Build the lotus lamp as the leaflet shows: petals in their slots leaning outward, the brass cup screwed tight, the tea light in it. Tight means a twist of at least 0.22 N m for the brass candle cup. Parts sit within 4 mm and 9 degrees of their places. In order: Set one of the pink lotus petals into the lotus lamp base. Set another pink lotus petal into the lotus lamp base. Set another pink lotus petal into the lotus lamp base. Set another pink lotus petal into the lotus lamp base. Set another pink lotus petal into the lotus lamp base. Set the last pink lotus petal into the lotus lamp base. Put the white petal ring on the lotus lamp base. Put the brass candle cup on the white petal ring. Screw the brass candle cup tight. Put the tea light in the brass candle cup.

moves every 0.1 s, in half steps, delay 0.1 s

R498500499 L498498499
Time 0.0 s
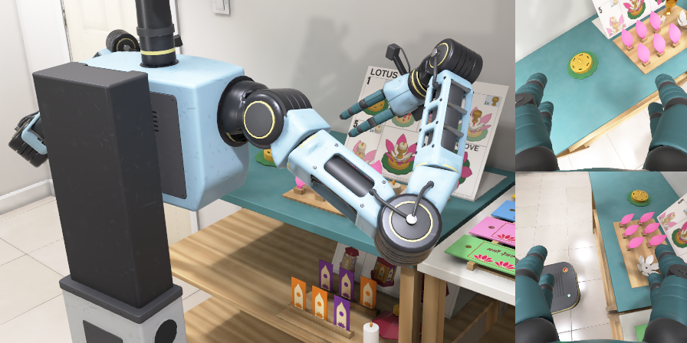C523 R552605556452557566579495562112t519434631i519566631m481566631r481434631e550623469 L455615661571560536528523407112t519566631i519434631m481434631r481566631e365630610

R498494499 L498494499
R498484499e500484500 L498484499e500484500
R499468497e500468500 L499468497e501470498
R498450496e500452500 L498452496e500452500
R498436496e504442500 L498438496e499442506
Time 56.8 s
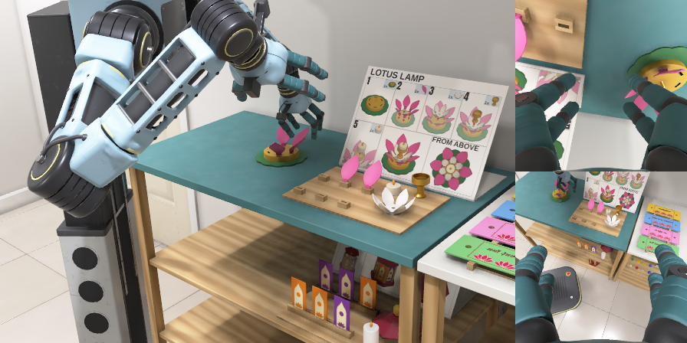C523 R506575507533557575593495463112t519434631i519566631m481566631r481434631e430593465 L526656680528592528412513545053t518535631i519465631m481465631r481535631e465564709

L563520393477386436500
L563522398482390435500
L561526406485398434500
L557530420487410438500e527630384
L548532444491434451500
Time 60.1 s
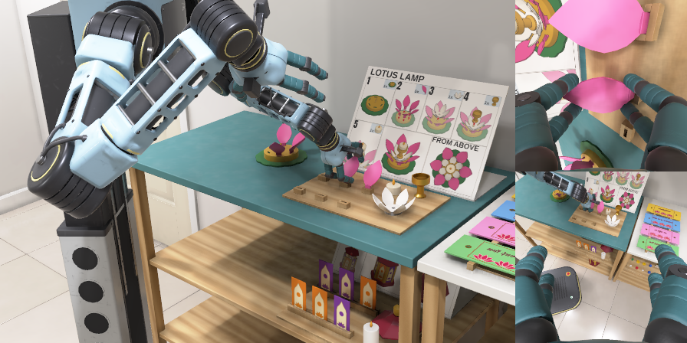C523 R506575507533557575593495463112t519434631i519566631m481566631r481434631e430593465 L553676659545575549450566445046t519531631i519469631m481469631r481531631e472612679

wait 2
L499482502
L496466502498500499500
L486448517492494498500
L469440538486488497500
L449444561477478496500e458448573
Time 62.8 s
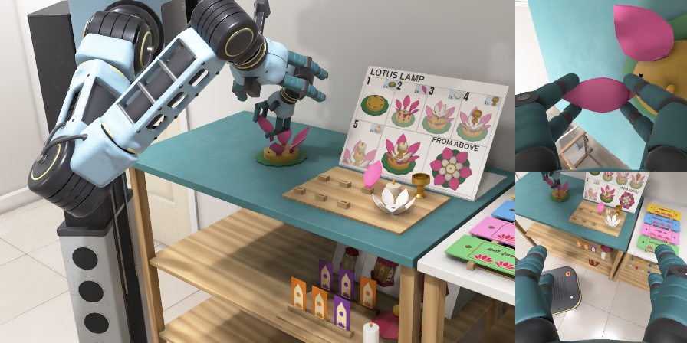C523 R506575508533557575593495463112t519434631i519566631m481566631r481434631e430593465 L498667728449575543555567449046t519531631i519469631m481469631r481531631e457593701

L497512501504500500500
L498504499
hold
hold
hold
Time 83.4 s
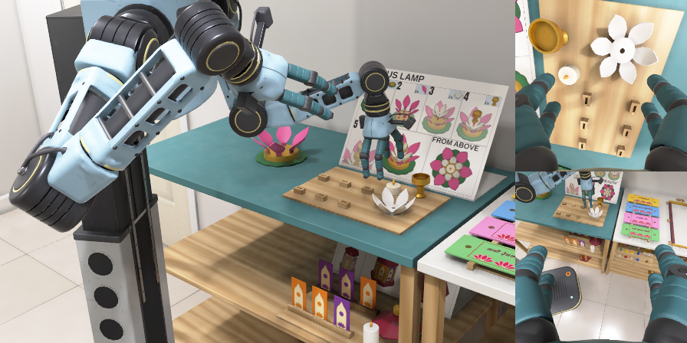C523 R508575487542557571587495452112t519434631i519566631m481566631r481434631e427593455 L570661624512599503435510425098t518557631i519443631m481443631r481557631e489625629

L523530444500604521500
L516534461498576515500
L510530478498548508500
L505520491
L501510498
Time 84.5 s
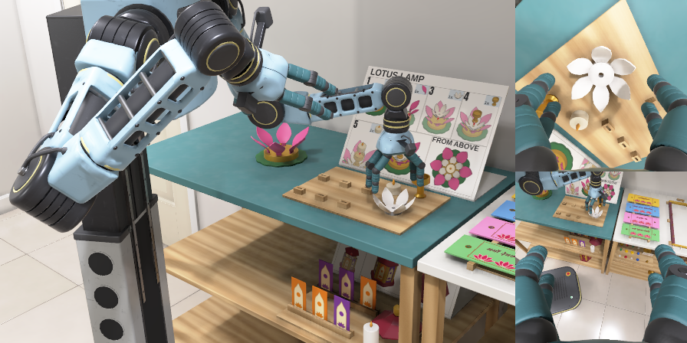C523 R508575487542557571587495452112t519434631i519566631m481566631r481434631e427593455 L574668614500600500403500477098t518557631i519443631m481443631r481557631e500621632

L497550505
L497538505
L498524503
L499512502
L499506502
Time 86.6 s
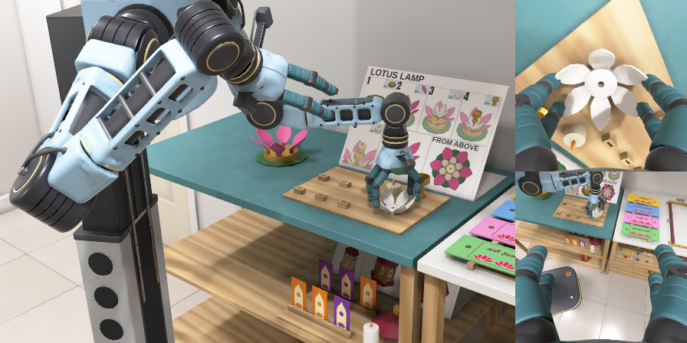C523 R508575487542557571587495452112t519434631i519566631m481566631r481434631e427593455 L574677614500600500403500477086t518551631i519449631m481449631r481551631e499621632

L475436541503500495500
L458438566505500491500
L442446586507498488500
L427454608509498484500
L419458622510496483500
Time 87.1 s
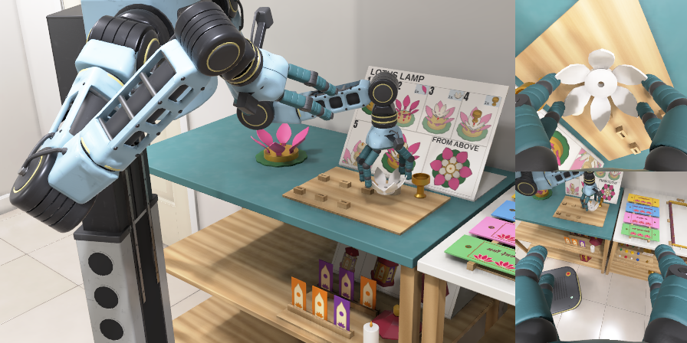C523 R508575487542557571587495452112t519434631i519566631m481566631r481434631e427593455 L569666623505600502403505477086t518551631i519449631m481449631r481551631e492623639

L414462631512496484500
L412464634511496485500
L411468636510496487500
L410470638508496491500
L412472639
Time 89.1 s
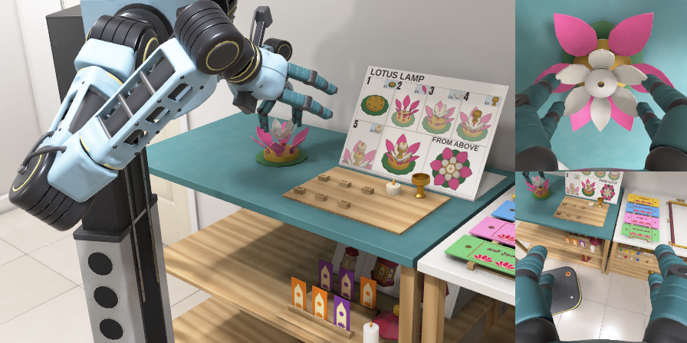C523 R508575487542557571587495452112t519434631i519566631m481566631r481434631e427593455 L509664719500600500405500468086t518551631i519449631m481449631r481551631e450607671

hold
L498502499500500500500
hold
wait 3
L497504501
L496508500498498499500
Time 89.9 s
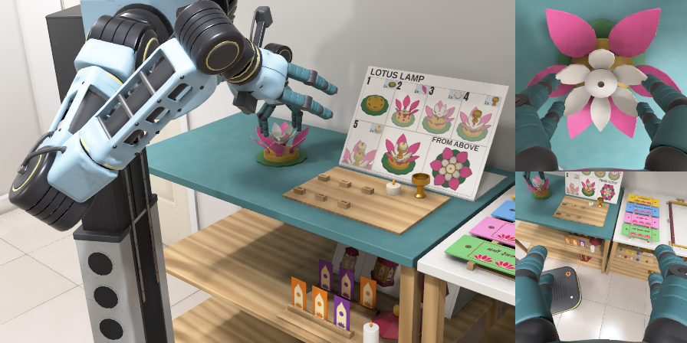C523 R508575487542557570587495452112t519434631i519566631m481566631r481434631e427593455 L509667719500600500405500468086t518551631i519449631m481449631r481551631e450608670

L496512500
L498512499
L498512499
L500512500
L498514499
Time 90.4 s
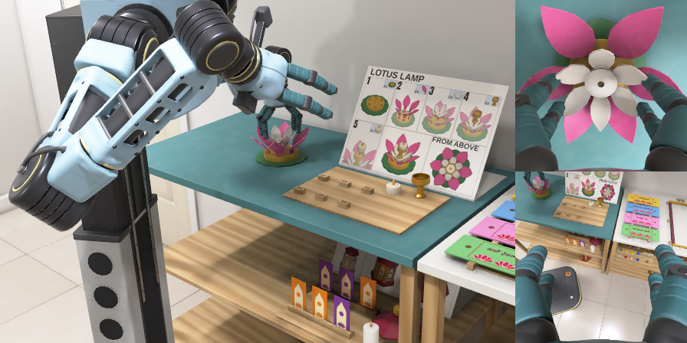C523 R508575487542557570587495452112t519434631i519566631m481566631r481434631e427593455 L508669719500600499406500467086t518551631i519449631m481449631r481551631e451608670

L498514499
L498514499
L500512500
L500512500
L500512500
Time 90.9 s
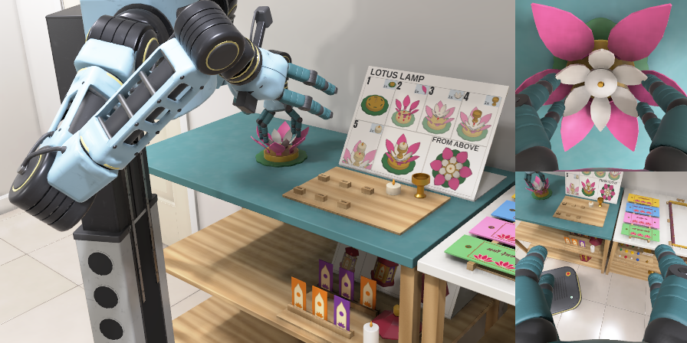C523 R508575487542557570587495452112t519434631i519566631m481566631r481434631e427593455 L508672719500600499406500467086t518551631i519449631m481449631r481551631e451609669

hold
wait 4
Lt500496500i500509501m500507501r500492501
Lt500499500i500503500m500502500r500497500
Lt500501500i500499500m500499500r500501500
Lt500502500i500497500m500498500r500502500
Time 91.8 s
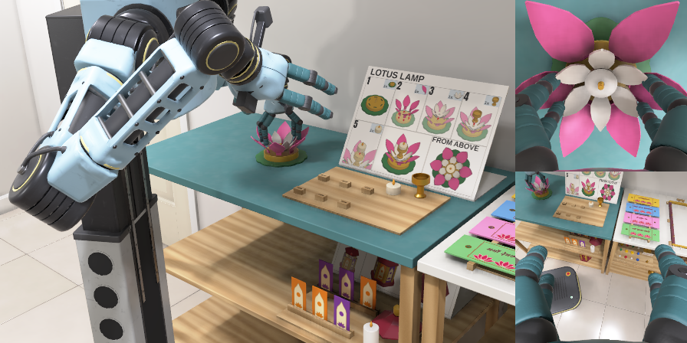C523 R508575487542557571587495452112t519434631i519566631m481566631r481434631e427593455 L508673719500600499406500467087t518552631i519448631m481448631r481551631e451609669

Li500498500m500498500
hold
hold
L500498500
L500494500
L500480500
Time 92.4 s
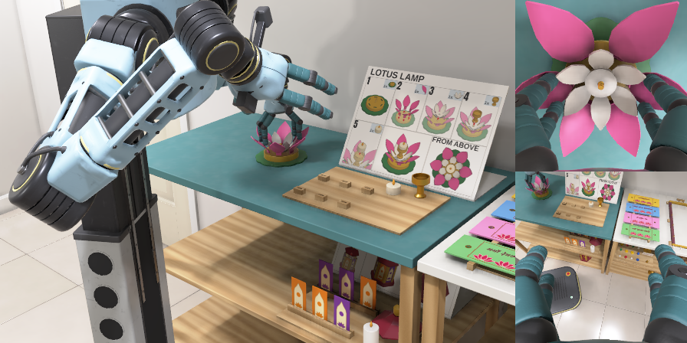C523 R508575487542557571587495452112t519434631i519566631m481566631r481434631e427593455 L508673719500600499406500467091t518553631i519446631m481446631r481553631e451609669

L502464497t500494500i500507500m500505500r500494500
L514450483502500497500t500488500i500513500m500511500r500488500
L534442464504500493500t500488500i500513500m500511500r500488500
L556446442508502491500t500489500i500512500m500511500r500488500
L576456423510504487500t500488500i500512500m500511500r500488500
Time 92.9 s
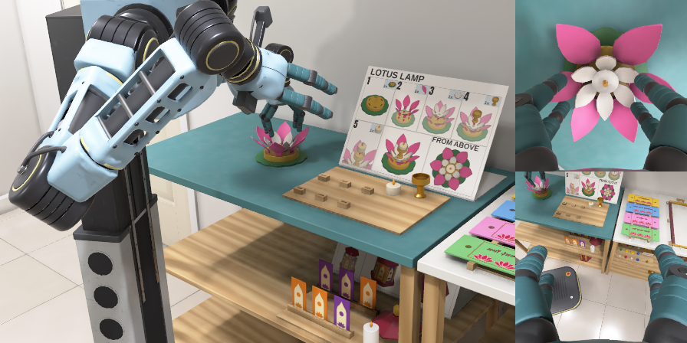C523 R508575487542557570587495452112t519434631i519566631m481566631r481434631e427593455 L512665716503600501406503467068t518542631i519458631m481456631r481543631e450608669

L593466406512504484500t500495500i500505500m500511500r500495500
L603472395511504481500t500495500i500505500m500504500r500495500
L611476390512504479500i500503500m500505500r500496500
L614480388511504481500t500496499i500505499m500504499r500495499
L614484388509504484500t500499500i500502500m500503500r500498500
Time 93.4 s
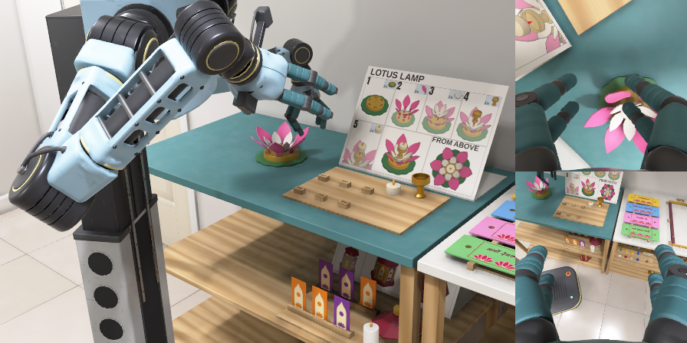C523 R508575487542557570587495452112t519434631i519566631m481566631r481434631e427593455 L531658697514599510406516471049t518532631i519467631m481466631r481533631e452613664

L615486386507504488500
L615490386504504493500
L617492387499504497500
L616494389496506502500
L616498389494506506500
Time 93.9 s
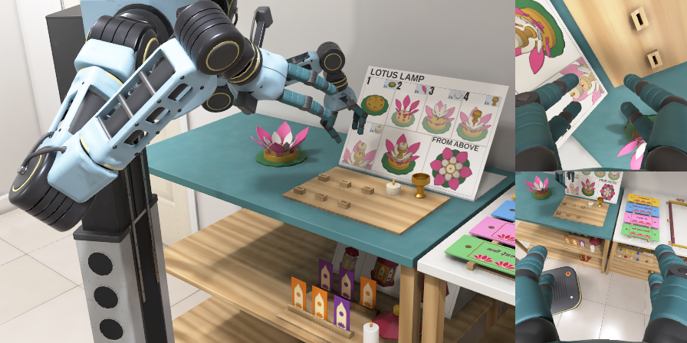C523 R508575487542557570587495452112t519434631i519566631m481566631r481434631e427593455 L555656673520597513406522474047t518532631i519468631m481468631r481532631e467618662

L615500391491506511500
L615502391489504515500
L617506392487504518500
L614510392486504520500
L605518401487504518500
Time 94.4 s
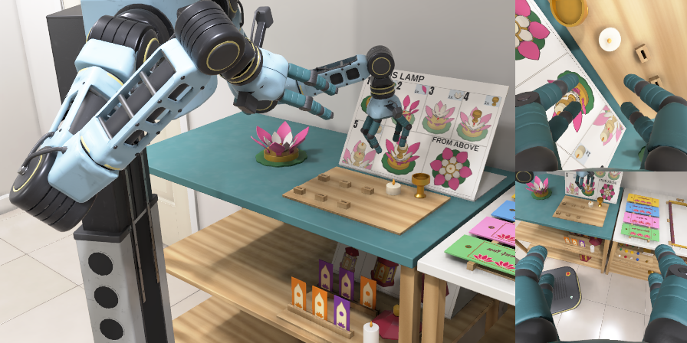C523 R508575487542557570587495452112t519434631i519566631m481566631r481434631e427593455 L579658650510599507404511476047t518532631i519468631m481468631r481532631e495617654

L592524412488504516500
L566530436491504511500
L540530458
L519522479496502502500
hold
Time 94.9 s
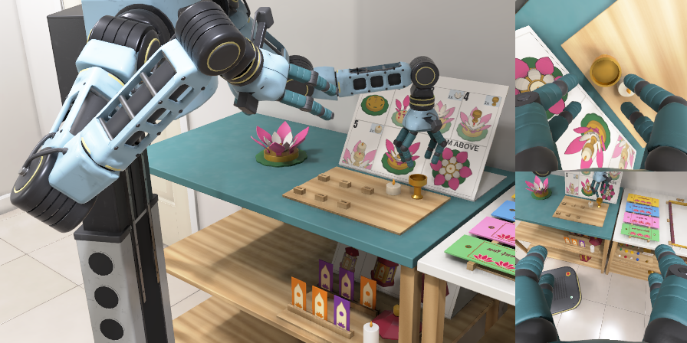C523 R508575487542557571587495452112t519434631i519566631m481566631r481434631e427593455 L594663635500600501403500477047t518532631i519468631m481468631r481532631e517609641

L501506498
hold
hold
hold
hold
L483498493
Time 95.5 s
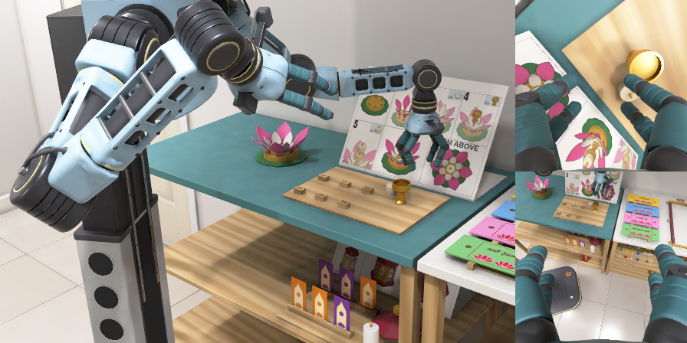C523 R508575487542557571587495452112t519434631i519566631m481566631r481434631e427593455 L595664635500600500403500478047t518532631i519468631m481468631r481532631e518608640

L468498484
L448498470
L432500461
L434500462
L446500469
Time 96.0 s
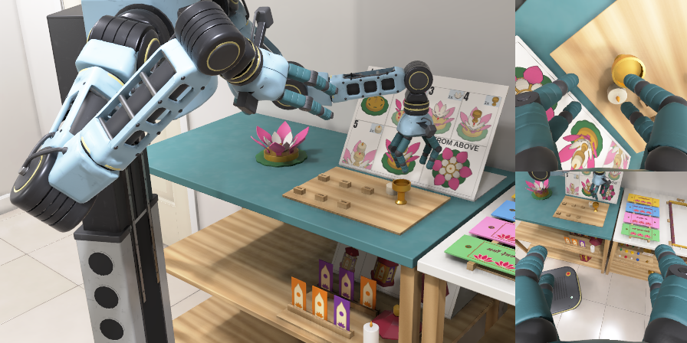C523 R508575487542557571587495452112t519434631i519566631m481566631r481434631e427593455 L588664631500600500402500478047t518532631i519468631m481468631r481532631e512613640

L464500482
L482500492
hold
hold
hold
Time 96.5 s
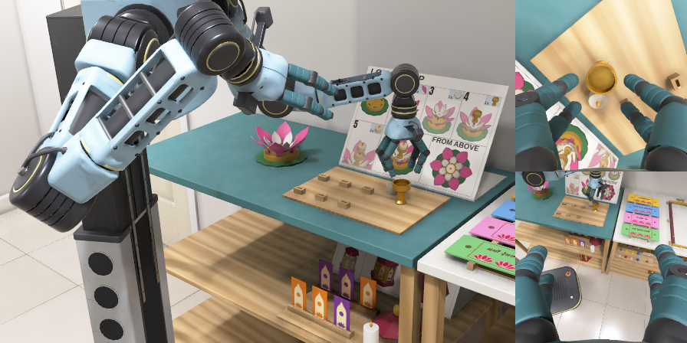C523 R508575487542557571587495452112t519434631i519566631m481566631r481434631e427593455 L581664627500600500403500478047t518532631i519468631m481468631r481532631e506617640

L497518501
L497536501
L497548501
L497548501
L499538502
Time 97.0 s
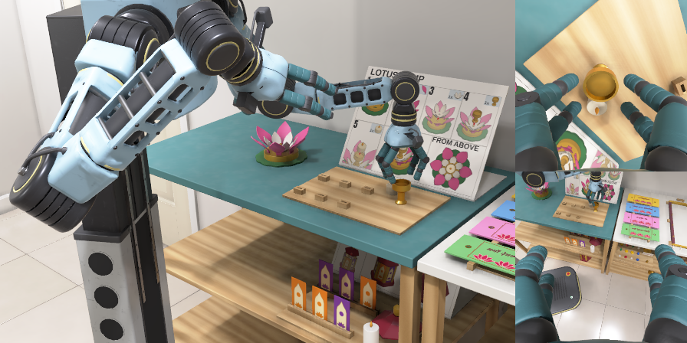C523 R508575487542557571587495452112t519434631i519566631m481566631r481434631e427593455 L581670626499600500403499478047t518532631i519468631m481468631r481532631e506617640

L499524502
L499512502
L497506501
hold
hold
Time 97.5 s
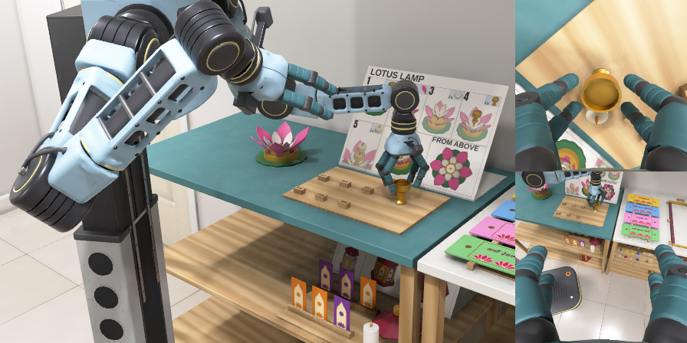C523 R508575487542557571587495452112t519434631i519566631m481566631r481434631e427593455 L581674626500600500403500478047t518532631i519468631m481468631r481532631e506617639

Lt500494500i500506500m500506500r500494500
Lt500488500i500512500m500512500r500488500
Lt500489500i500512500r500488500
Lt500493498i500511498m500512497r500489498
Lt500485494i500523491m500524490r500478491
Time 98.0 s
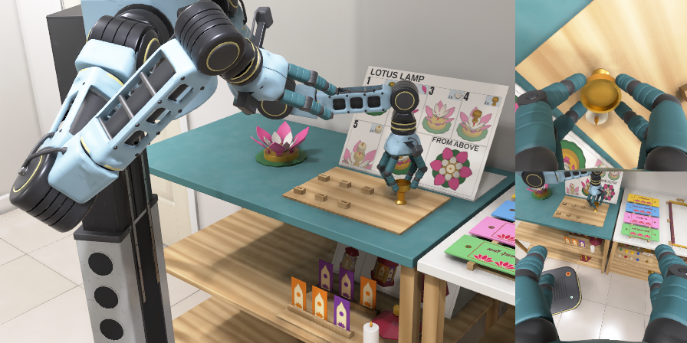C523 R508575487542557571587495452112t519434631i519566631m481566631r481434631e427593455 L581674626500600500403500478030t518523632i519477631m481476632r481523631e505617639

Lt500477489i500535482m500536481r500466482
hold
Lt500477490i500535482m500536481r500466482
Li500536480m500537480r500466481
hold
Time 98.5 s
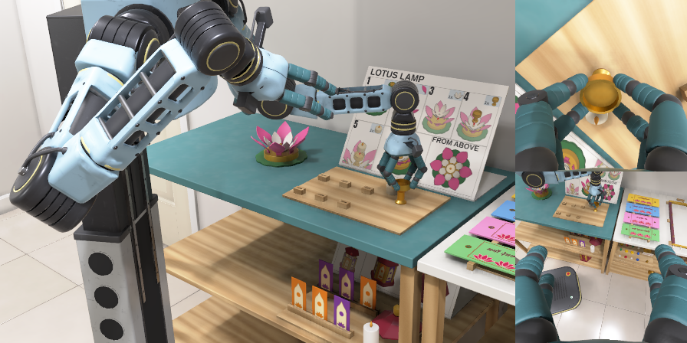C523 R508575487542557571587495452112t519434631i519566631m481566631r481434631e427593455 L581674626500600500403500478025t519520630i519478630m481479631r481521630e505617639

Lr500465481
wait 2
L499482502
L495464504498498499500
L482448520501484498500
L467440539503468495500
L448444558506450494500
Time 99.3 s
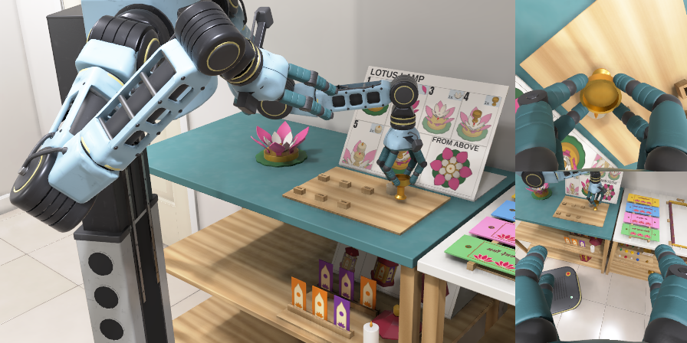C523 R508575487542557571587495452112t519434631i519566631m481566631r481434631e427593455 L580670627500600500403500476025t520520630i519479630m481479631r481521630e504618640

L433452573507436492500
L417460589508418491500
L407464603509406489500
L396466614508396486500
L392468618507392483500
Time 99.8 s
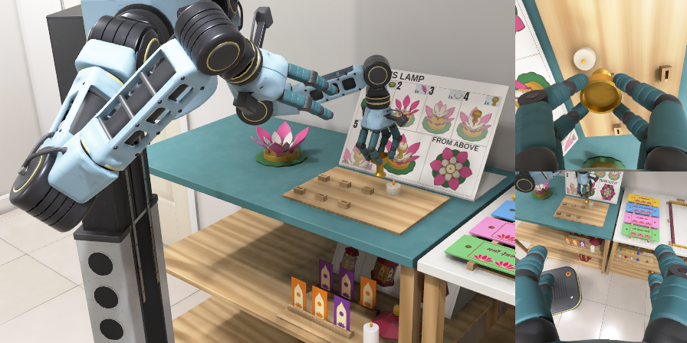C523 R508575487542557571587495452112t519434631i519566631m481566631r481434631e427593455 L567660642506600505424508435025t520520630i519479630m481479631r481521630e490623644

L390472621505390482500
L389474623504388481500
L388476625501382478500
L389476626498378476500
L391480622495372476500
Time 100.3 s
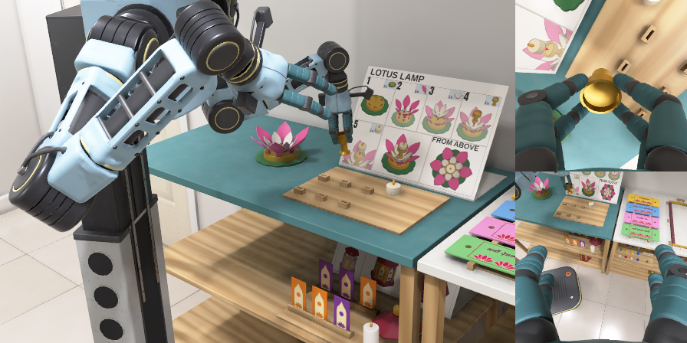C523 R508575487542557571587495452112t519434631i519566631m481566631r481434631e427593455 L547654666513598513492514401025t520520630i519479630m481479631r481521630e471626640

L396482618491370476500
L403486613488368477500
L412490606484366479500
L421496598480366482500t499478491i501536480m501537480r501465481e555500488
L429500588479366484500i501536480m501537480r501465481e567498504
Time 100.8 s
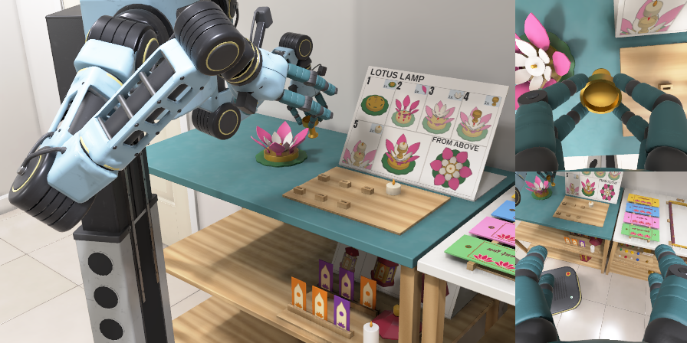C523 R508575487542557571587495452112t519434631i519566631m481566631r481434631e427593455 L527650690515597518574501433025t520520630i519479630m481479631r481521630e470627631

L441502579477366487500i501536480m501537480r501465481e574494515
L450506571475366491500i501536480m501536480r501465481e581488523
L458510566474366492500i501536480m501536480r501465481e583482531
L463514562475366495500i501536480m501537480r501465481e582476538
L466518559477366501500i501536479m501537479r502465481e593468539
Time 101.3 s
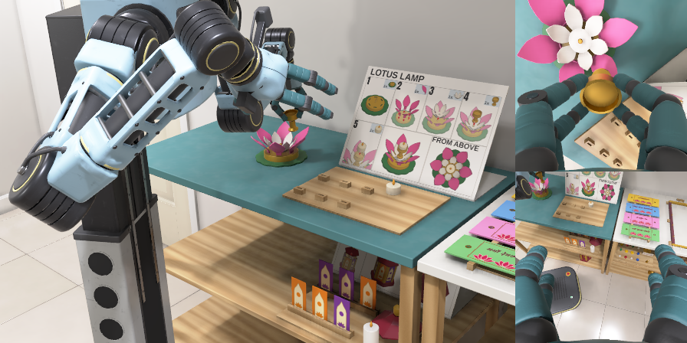C523 R508575487542557571587495452112t519434631i519566631m481566631r481434631e427593455 L516650706510599513597488520025t519520630i519479630m481479631r481521630e485626634

L467524557477368503500i502536479m502537479r502465481e616450539
L470536552481376505500i502536480m502536479r502465481e623436535
L475550543484392507500i502536480m502536479r502465481e612432534
L483554525490428506500i502536480m502536480r502465481e581444523
L491550511495462504500t498478491i502536480m502536480r502465481e552462509
